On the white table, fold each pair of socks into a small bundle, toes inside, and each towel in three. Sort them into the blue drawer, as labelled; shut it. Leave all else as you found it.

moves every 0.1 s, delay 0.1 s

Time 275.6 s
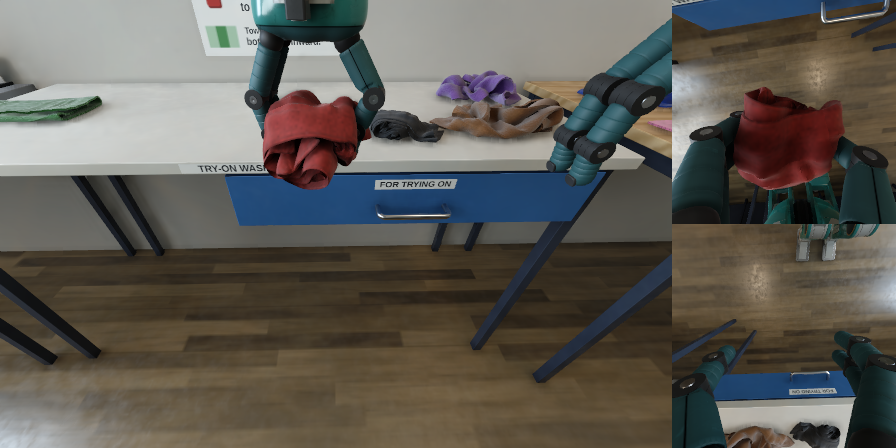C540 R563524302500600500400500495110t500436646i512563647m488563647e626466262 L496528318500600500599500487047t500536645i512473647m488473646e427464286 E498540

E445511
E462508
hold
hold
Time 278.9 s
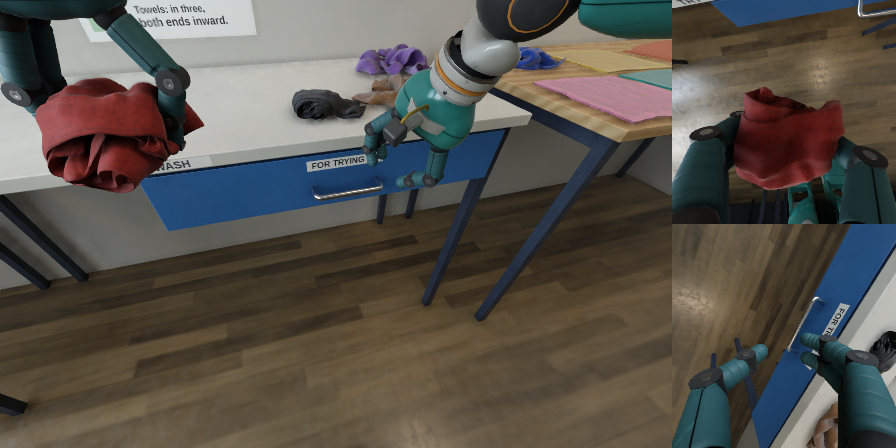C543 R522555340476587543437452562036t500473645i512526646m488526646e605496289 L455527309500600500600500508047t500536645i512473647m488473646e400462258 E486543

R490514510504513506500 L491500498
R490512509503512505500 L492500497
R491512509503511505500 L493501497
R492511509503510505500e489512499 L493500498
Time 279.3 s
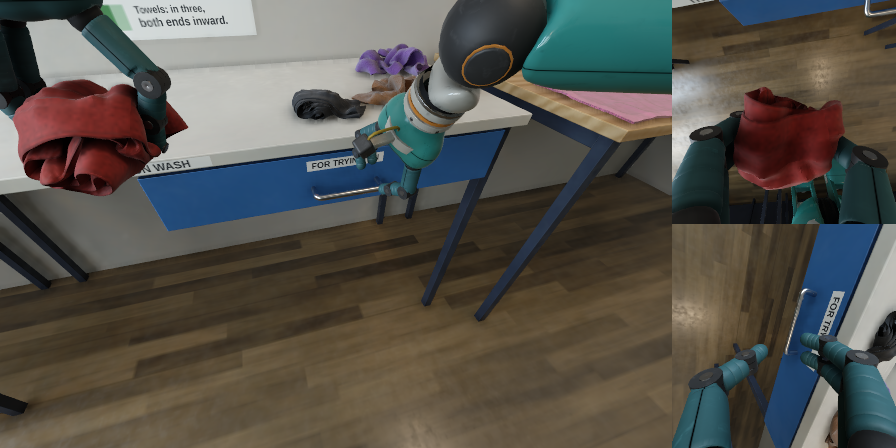C543 R518560345477583551453445569036t500473645i512526646m488526646e600504287 L452527308500600500600500508047t500536645i512473647m488473646e397462256 E486543

R493511508503510504500 L493500499
R493509508503510504500 L493500499
R493509507502509504500 L494500498
R493508506502508504500 L494500498
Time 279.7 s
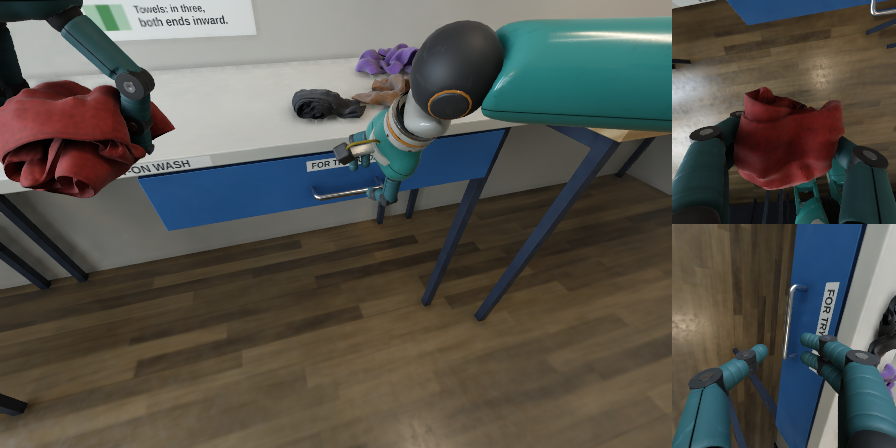C543 R515564348480580557467440573036t500473645i512526646m488526646e595509286 L449527307500600500600500508047t500536645i512473647m488473646e395461255 E486543

R494508506502508503500 L495500499
R494508506502507503500 L495500499
R495507506502507503500 L495500499
R497504503 L497500499
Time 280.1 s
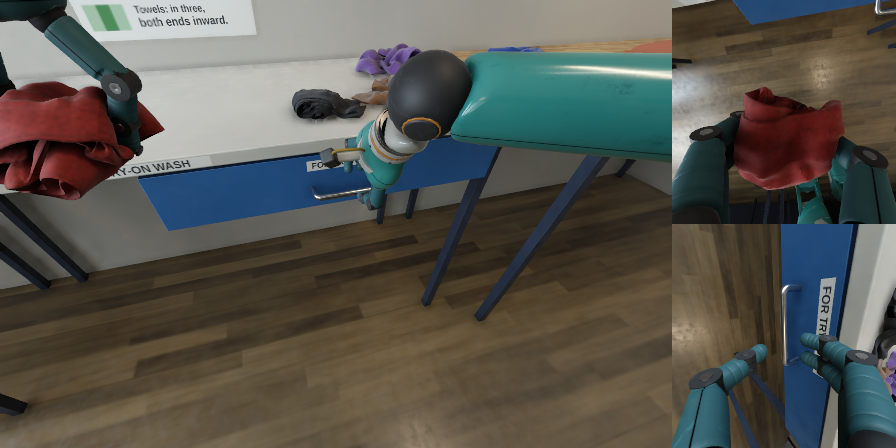C543 R513567351483577561479436574036t500473645i512526646m488526646e590514285 L447527307500600500600500508047t500536645i512473647m488473646e394461253 E486543

hold
R500500500
hold
R500502502t500503500i500497500m500496500
R498508508t500504500i500496500
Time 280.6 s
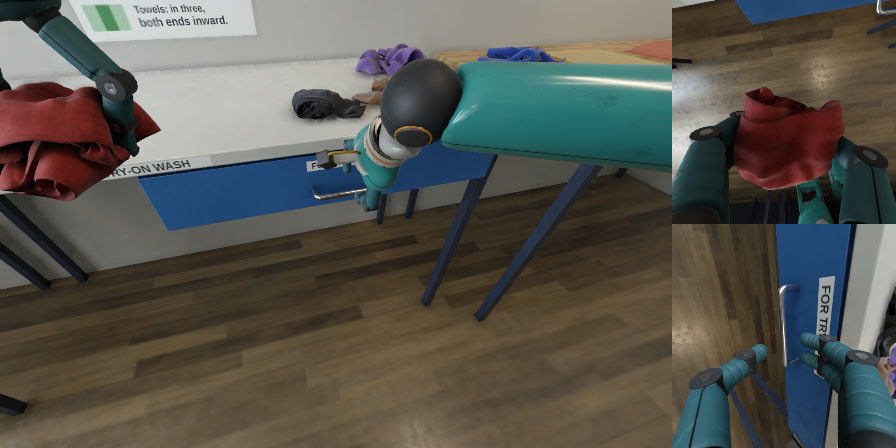C543 R512568351483577562479436574035t500473645i512526646m488526646e589514285 L446527307500600500600500508047t500536645i512473647m488473646e394461253 E486543

R497515513m500495500
R496519516i500499500m500498500
R497519516501501501500t500508498i500494499m500493499
R497519516t500501500i500499500m500499500
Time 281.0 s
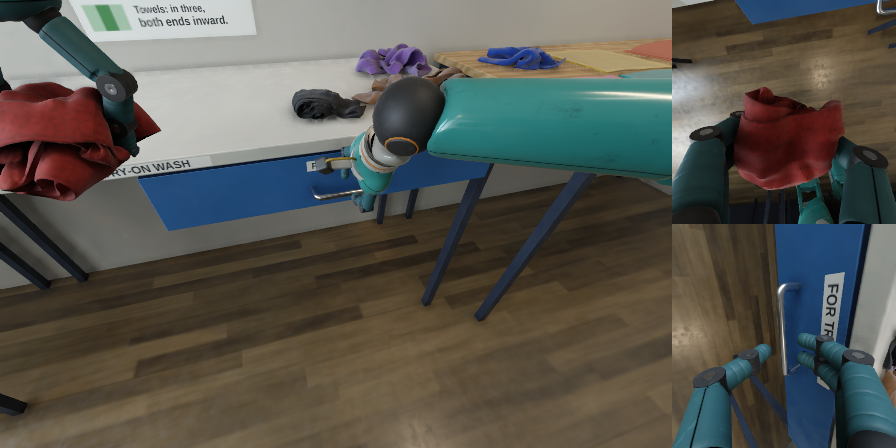C543 R511574357483577562480436574028t500477645i512522646m488522646e584516285 L446527307500600500600500508047t500536645i512473647m488473646e394461253 E486543

R497518515500500500500t500507498i500495499m500494498
R497510509t500497502i500501501m500502501
R499503503t500497501
hold
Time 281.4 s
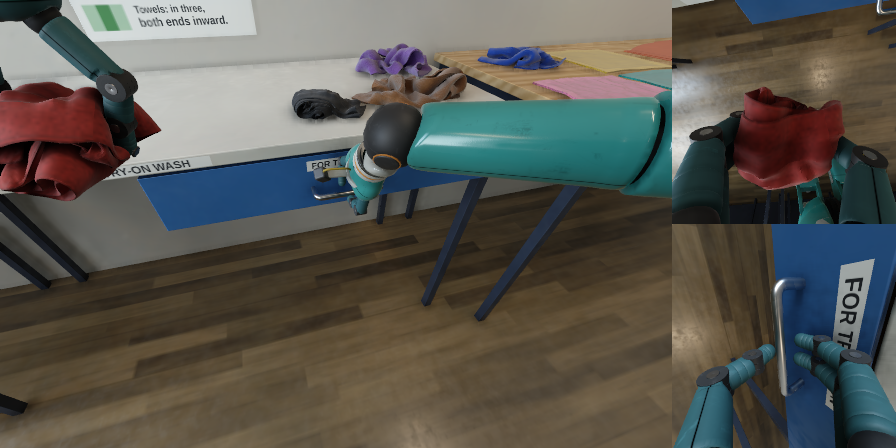C543 R510580362483577562480436574021t500481645i512520646m488518646e580517286 L446527307500600500600500508047t500536645i512473647m488473646e394461253 E486543

hold
Rm500501500
R500502501
R499503503
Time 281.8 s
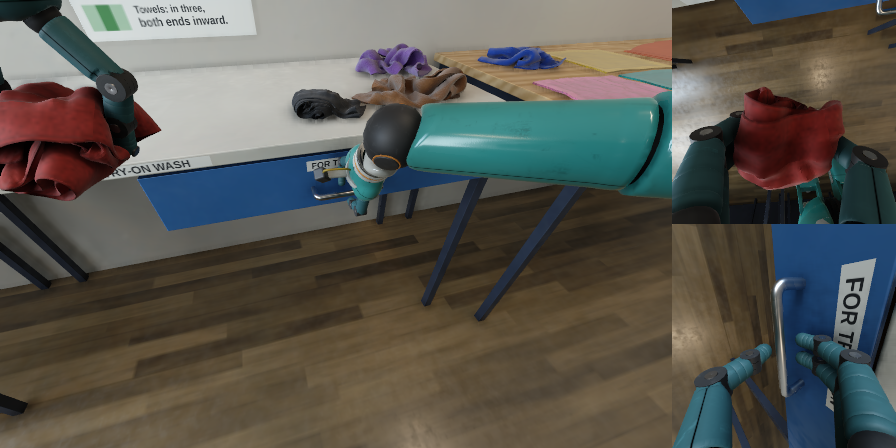C543 R510581362483577562480436574026t500478645i512521647m488521647e579517286 L446527307500600500600500508047t500536645i512473647m488473646e394461253 E486543

R498504503
R499504503
R499504503
R499503503
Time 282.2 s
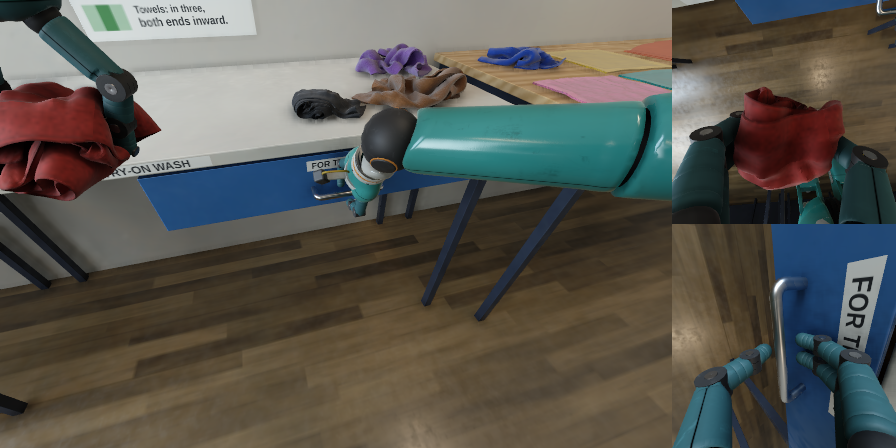C543 R509582363483577562480436574026t500478645i512521647m488521647e577517286 L446527307500600500600500508047t500536645i512473647m488473646e394461253 E486543

hold
R500501501
hold
Ri500501500
Rt500504500i500496500m500496500
R500501500t500505500i500495500m500495500
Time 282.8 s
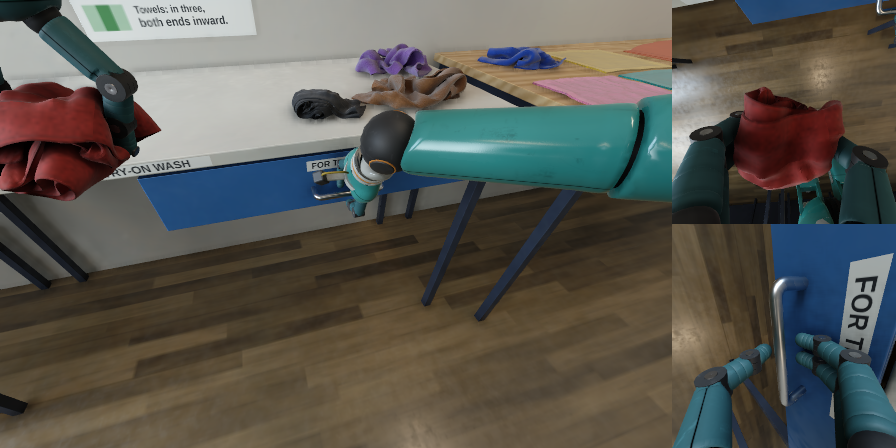C543 R509583364483576562480435574025t500478645i512520646m488520647e577517286 L446527307500600500600500508047t500536645i512473647m488473646e394461253 E486543

R500502500m500495500
R500502499t500505500i500495500m500495500
R501502499t500505500i500495500m500495500
Ri500495500m500495500
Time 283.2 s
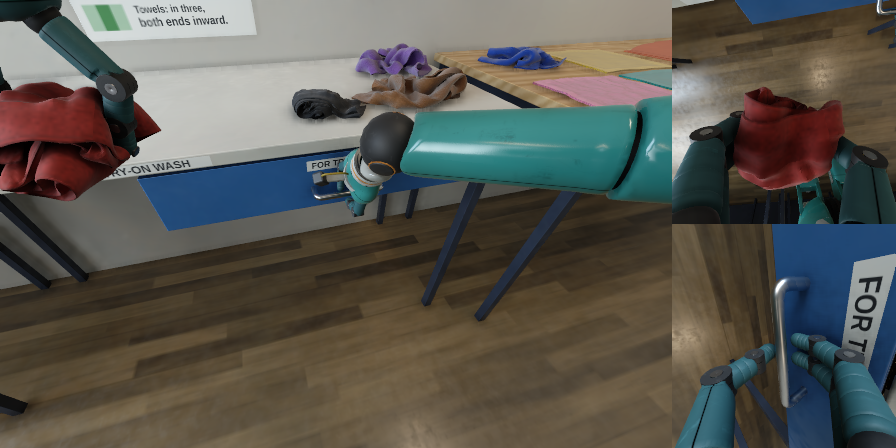C543 R509584363483576562480436574012t500484645i512514647m488514647e577518286 L446527307500600500600500508047t500536645i512473647m488473646e394461253 E486543

R500501500t500505500i500495500m500495500
Rt500505500i500495500m500495500
Ri500495500m500495500
Rt500505500i500495500m500494500
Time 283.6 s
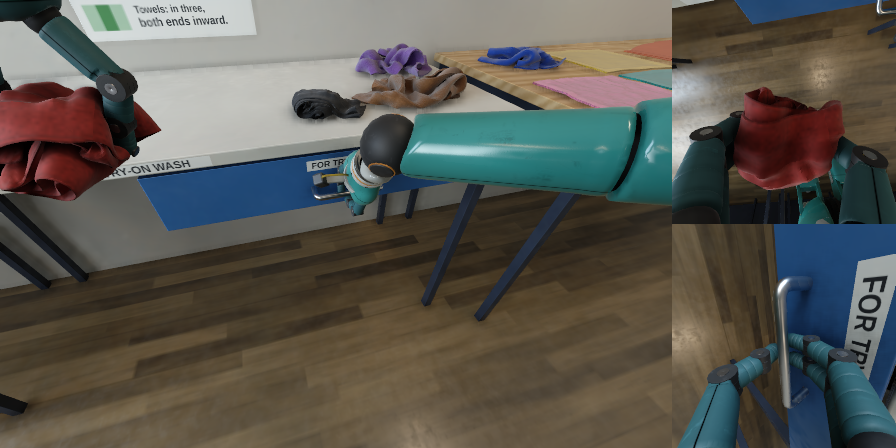C543 R509584363483577562480436574001t500490645i512508647m488508647e577518285 L446527307500600500600500508047t500536645i512473647m488473646e394461253 E486543

Rt500505500i500496500
Rt500502499i500498499m500498499
Rt500510495i500493496m500493496
Rt500518489i500486492m500486492
Rt500521487i500484491m500484491
